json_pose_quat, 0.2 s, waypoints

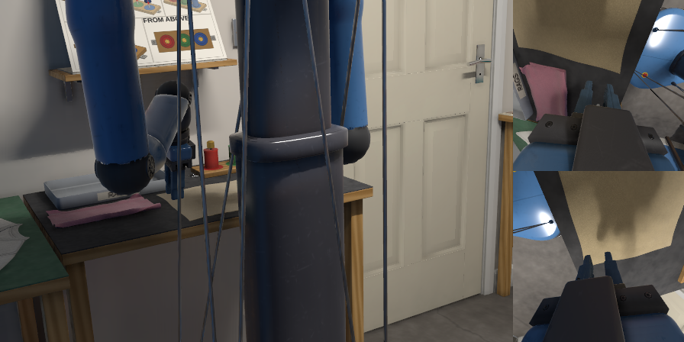R 382 -215 69, 18 0 -98, 98 -3 18, 24. L 389 4 68, 18 0 -98, -98 2 -18, 24. Base. Camera -940 496 474, 85 -45 -25, -48 -88 -5
{"right": {"position": [0.382, -0.215, 0.069], "rotation": [0.063, 0.714, 0.694, 0.064], "gripper": 0.024}, "left": {"position": [0.389, 0.004, 0.068], "rotation": [0.064, -0.696, 0.713, -0.061], "gripper": 0.024}, "base": [0.000, 0.000, 0.000]}

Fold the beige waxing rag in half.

{"right": {"position": [0.362, -0.241, 0.068], "rotation": [0.063, 0.716, 0.692, 0.060]}, "left": {"position": [0.369, -0.021, 0.067], "rotation": [0.063, -0.694, 0.715, -0.061]}}
